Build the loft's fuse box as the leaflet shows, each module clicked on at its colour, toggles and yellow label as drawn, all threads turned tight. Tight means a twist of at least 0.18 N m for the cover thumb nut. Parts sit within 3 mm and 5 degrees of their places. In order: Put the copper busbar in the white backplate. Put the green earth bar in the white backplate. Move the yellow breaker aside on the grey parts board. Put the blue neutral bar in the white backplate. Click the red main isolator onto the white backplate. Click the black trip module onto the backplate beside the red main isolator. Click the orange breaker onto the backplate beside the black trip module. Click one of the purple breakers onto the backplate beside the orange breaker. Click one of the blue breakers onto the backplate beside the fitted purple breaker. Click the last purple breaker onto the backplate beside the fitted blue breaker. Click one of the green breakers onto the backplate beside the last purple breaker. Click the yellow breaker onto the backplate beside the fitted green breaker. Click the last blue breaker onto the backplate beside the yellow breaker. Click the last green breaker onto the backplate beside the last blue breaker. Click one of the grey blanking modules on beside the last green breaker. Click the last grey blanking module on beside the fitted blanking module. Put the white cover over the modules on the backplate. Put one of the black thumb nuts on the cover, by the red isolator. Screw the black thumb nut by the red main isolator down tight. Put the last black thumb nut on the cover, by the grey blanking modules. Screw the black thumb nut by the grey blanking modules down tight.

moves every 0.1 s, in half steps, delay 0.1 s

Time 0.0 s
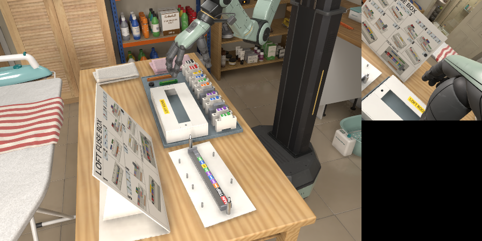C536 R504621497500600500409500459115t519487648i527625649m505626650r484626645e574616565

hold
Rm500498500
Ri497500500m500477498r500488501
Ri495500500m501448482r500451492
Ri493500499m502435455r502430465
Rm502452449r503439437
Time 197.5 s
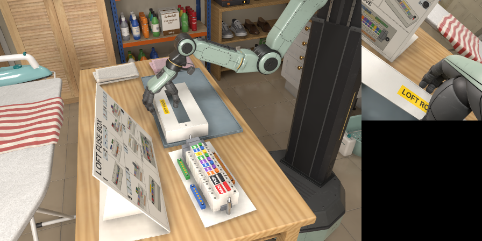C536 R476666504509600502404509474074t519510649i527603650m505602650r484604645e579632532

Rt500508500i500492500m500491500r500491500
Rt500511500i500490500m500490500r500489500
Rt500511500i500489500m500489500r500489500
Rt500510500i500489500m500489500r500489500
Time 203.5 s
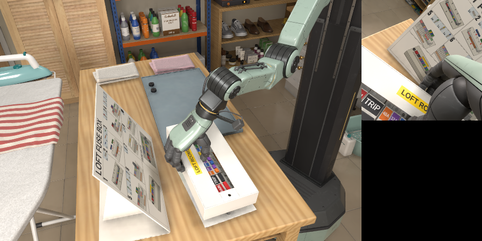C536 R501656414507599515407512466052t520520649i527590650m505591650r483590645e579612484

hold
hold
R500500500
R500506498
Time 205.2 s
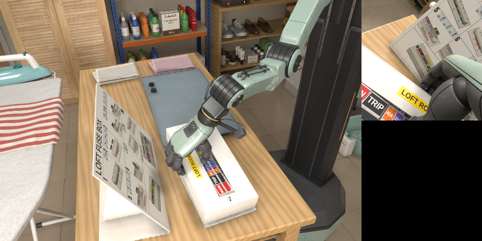C536 R502659413505598521407512466052t519520649i527590650m506591650r483590645e579610482

R498498502500500500500t500504500i500498500m500499500r500499500
R498498500t500499500i500499500m500500499r499500500
Ri500501500m500501500r499501500
R500500500t500496500i500504500m500503500r500504500
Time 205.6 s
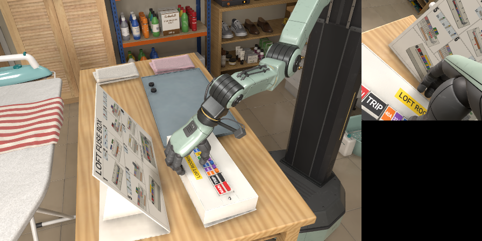C536 R501659413505598521407512466049t519522649i527589650m506590650r484589645e579610482

R498502500t500498500i500503500
Rt501500500
Rt500501500
Rm499500500
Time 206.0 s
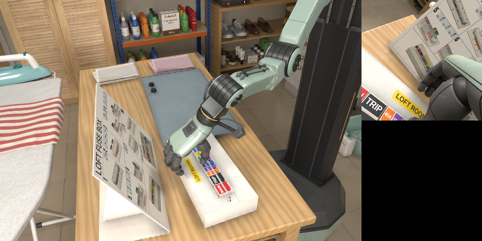C536 R501659413505598521407512466054t519519649i527593650m505593650r484593645e579609482

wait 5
R500500500
hold
hold
R500486500
R500470500
R504456498508500502500
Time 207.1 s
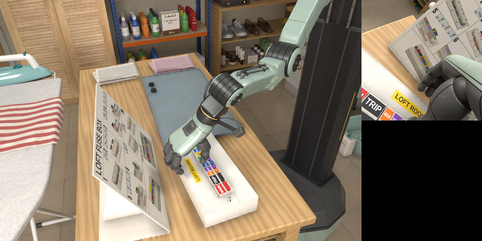C536 R501657413505598521407512466054t519520649i527593650m505593650r484593645e579609482

R506452498514498505500
R504466498510498504500
hold
R500500500502500500500
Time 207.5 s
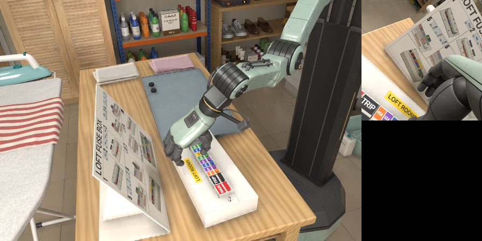C536 R502649413503596527407512466054t519520649i527593650m505593650r484593645e579606478

hold
hold
Rt500497501i499505501m500495498r500499500
Rt500487502i497515502m501476485r500485495
Rt500476500i494524500m502466466r502461472
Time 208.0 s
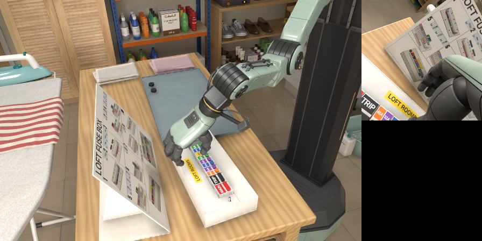C536 R502649413502596528407512466055t519519649i527594650m505592650r484593645e579606478

Rt501473498i494523498m503467450r503457448
Rt501480497i496517496m502483457r504473444
Rm501494478r502492467
Rt500496499i499503499m500498492r499501486
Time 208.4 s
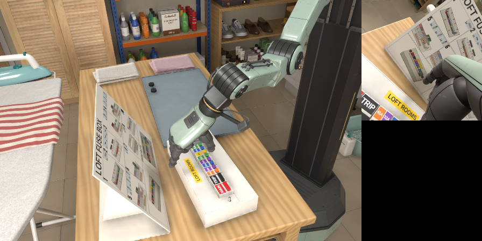C536 R502649413502596528407512466077t520491648i520622650m508553600r487548596e579606478

Rm500500496r500501494
hold
hold
hold
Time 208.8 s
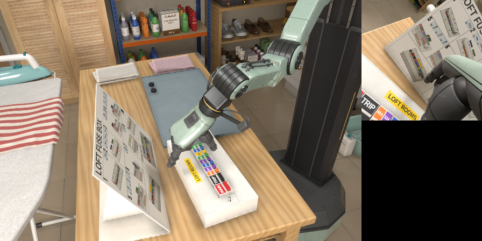C536 R502649413502596528407512466082t520487647i520624649m508552590r487549580e579606478

R491500528498504500500t500506501i500498500
R483502561496510500500t500510501i500495501
R474504587496514500500t500512501i500492501
R469504602496516502500t500511500i500491501
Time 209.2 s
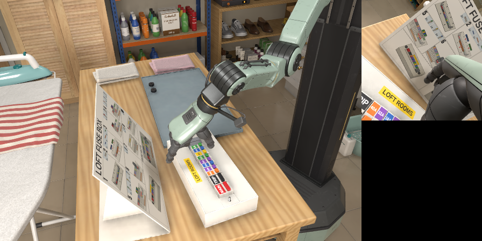C536 R500650419503596526406512469076t520493648i520622649m508553590r487549580e579610482

R469506606496516502500t500511500i500490500
R471506605496516502500t500511500i500490500
R469504606496518500500t500511500i500489500
R469504606496518500500t500511500i500489500
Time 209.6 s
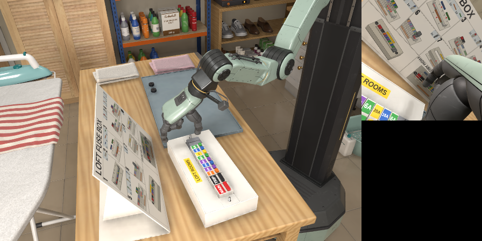C536 R493650442504598522402509480056t520506649i520609650m508553590r487549580e579620495

R469506608496518502500t500511500i500489500
R469506606496516502500t500510500i500489500
R469506604496516502500t500509500i500489500
R469506606498516504500t500509500i500489500
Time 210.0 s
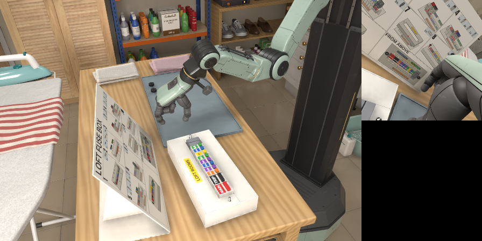C536 R487652465506598517400507493036t520520649i520596650m508553590r487549580e578626507

R469506606498518504500t499500500i500498500
R469504606496518502500t500507499i501491499m500500497r500500498
R471506605496516502500t500499500i500498500m501500500r500499500
R471506603496516504500t500503500i500496500m500500501r500500501
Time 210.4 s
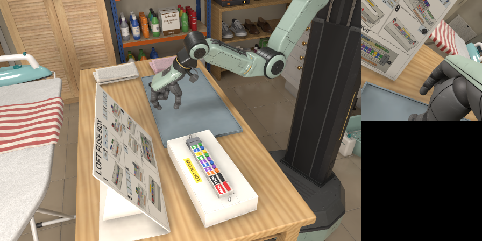C536 R480653488505599513400505506026t519525649i520587650m508553589r487549579e578629518

R469506606496516504500t500506499i500494499m500500501r500500499
R471506605498516504500t500500501i499500500m500500501r500500501
R471508605498518504500t500503500i500497500m500500499r500501500
R469508606496518504500t500498501i500503501m500500501r500500501
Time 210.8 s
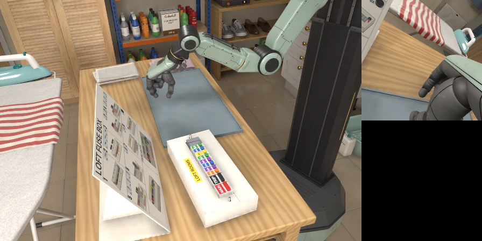C536 R474654512504600509402503518017t520531648i520581649m508552589r487548579e577631527

R469508604496516506500t500499500
R471508603498516506500m500500501
R471510605498518506500i499500500
R471508603498518506500
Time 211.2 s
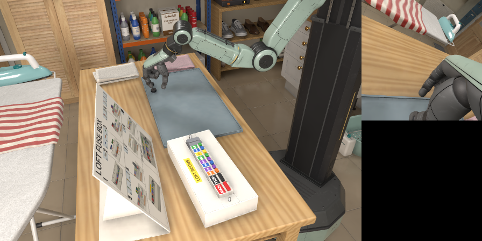C536 R467656535502600506405500530020t519529649i520584650m508552590r487548580e575631536

R471512603498516504500
R471514603498516506500
R471516601498516506500
R474522593498516506500
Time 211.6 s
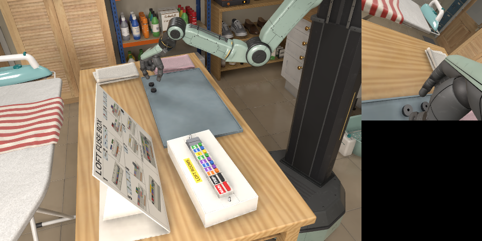C536 R461659555500600503409498541021t519528649i520584650m508552590r487548580e572629544

R483532563
R491536528500504502500
R498526506
hold
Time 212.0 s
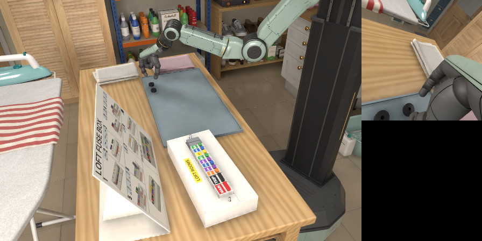C536 R456665572497600502413497549021t519528649i520584650m508552590r487548580e570627550

R500500498
hold
R500502500
R500518498
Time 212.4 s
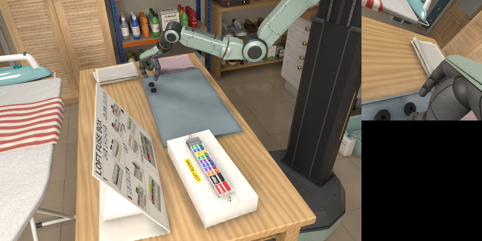C536 R456667572497600502413496549021t519528649i520584650m508552590r487548580e570627550

R498534498500502502500
R498536498
R500528500
R500516500
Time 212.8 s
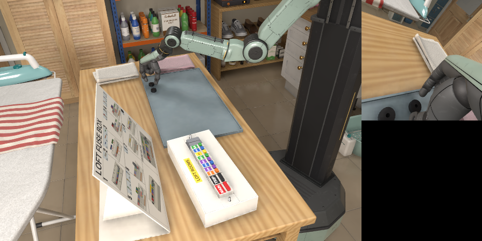C536 R456672572496600502414496550021t519528649i520584650m508552590r487548580e571628549

hold
hold
Rt500503500i500498500
Rt500506500i501495500
Ri501495500
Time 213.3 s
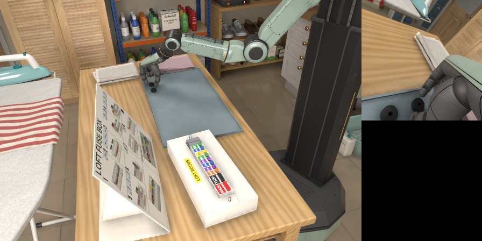C536 R456674572496600502414495550020t519529649i520583650m508552590r487548580e571628549

Rt500505500i501494500
Rt500505500i500495500
Ri500495500
Rt500501500i500498500
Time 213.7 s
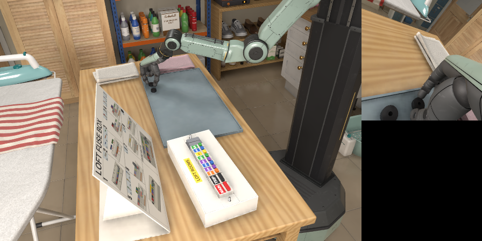C536 R456674572496600502414495550011t519535649i521578650m508552590r487548580e571628549

Rt501505498i501494498m500500498r500500499
Rt501510497i502489497m500499496r500500496
Rt501513496i502487496
Rm500500496r500500496
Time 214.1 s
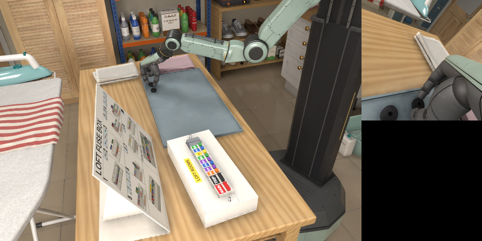C536 R456674572496600502414495550009t520536649i521575650m508552588r487548578e571628549

Rt501513497m500500496r500500497
Rm500500496r500500497
Rm500500496r500500497
Rm500500496r500501497
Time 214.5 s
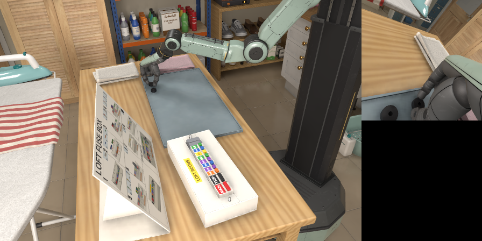C536 R456674572496600502414495550008t519536649i521575650m508552583r487549573e571628549

R502494500
R502470500m500500496r500501497
R502444496500498500500
R509426478500496498500
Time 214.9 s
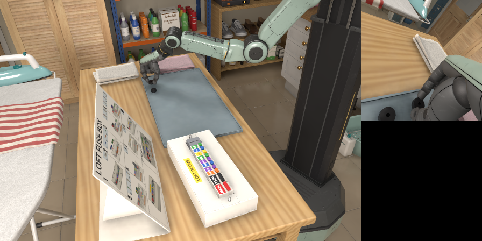C536 R456672572496600502414495550008t519536649i521575650m508552579r487550571e571628549

R518422455500492498500m500502498r500501498
R527438429500488500500
R534460410500486498500
R538478402500484498500
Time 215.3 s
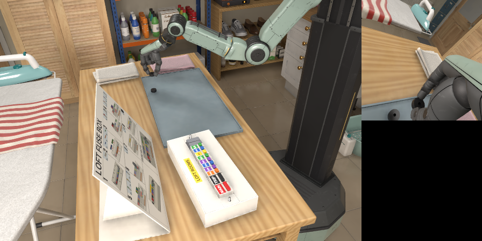C536 R461655560495600502410495544009t519536649i521575650m508554576r487551568e572629546

R537488398500482498500
R539498398500482498500
R539500398500484498500
R539502398500484498500
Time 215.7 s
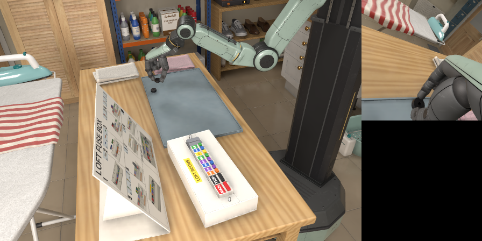C536 R468653541495600502406495534009t519536649i521575650m508554576r487551567e578633539

R539502398500482498500
R539502398498482498500
R538502400498482498500
R538502400498484500500
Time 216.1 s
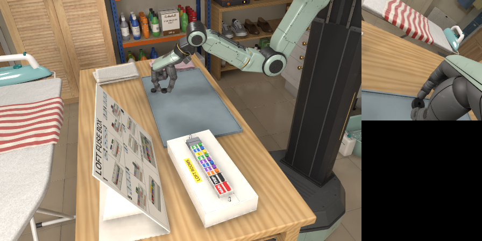C536 R476653519496600502403495522009t519536649i521575650m508554576r487551567e584635532

R538500400498484500500
R540500400500482498500
R540500400500482498500
R540500400500484500500
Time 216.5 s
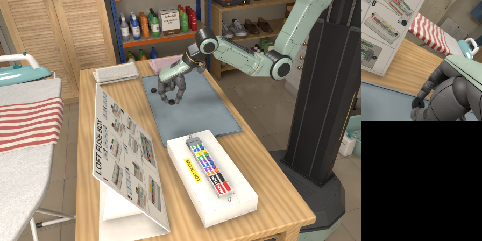C536 R485653494496600502400496507009t519536649i521575650m508554576r487551567e588636526

R538502400498484500500
R538502400498484498500
R538500400500482498500
R538498402500482500500
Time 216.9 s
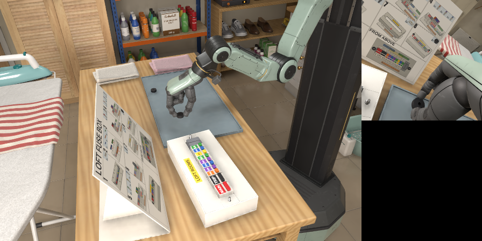C536 R494653472496600501400496495009t519536649i521575650m508554576r487551567e591636519

R538498402498484500500
R540500400498484498500
R540500400498484500500
R538500400498482500500
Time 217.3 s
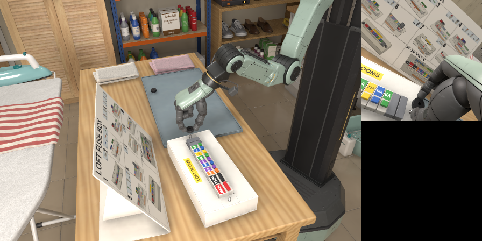C536 R502653450496600501402496483009t519536649i521575650m508554576r487551567e592634511

R538500402500482500500
R538498402500484500500
R540500400498484500500
R540500400498484500500
